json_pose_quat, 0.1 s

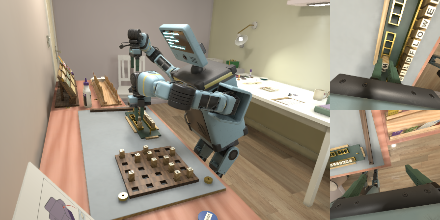R 365 -350 1257, 0 0 -100, 0 -100 0, 110. L 451 46 1061, 0 0 -100, -100 0 0, 16. Base. Camera 761 1087 1509, -38 -86 -35, -92 39 4
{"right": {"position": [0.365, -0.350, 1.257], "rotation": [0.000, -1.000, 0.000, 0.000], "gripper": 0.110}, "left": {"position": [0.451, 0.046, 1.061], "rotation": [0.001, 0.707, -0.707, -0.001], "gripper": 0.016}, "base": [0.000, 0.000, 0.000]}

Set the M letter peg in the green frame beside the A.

{"left": {"position": [0.451, 0.046, 1.049], "gripper": 0.000}}
